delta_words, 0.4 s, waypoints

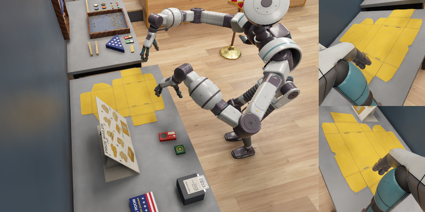R -83 1130 1617, 9 99 10, -64 13 -75, 119, tips 21 -14 152, 30 130 154, 6 130 155. L 43 1132 1177, 13 99 3, 94 -11 -32, 119, tips 21 14 152, 30 -130 154, 6 -130 154. Base. Camera 1303, -1 72 69, 100 2 0

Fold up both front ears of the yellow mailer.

R right 0t500500500i500500500m500500500 L left 12 up 2 away 9 tipnear 2 cw 1t500500500i500500500 B500500500
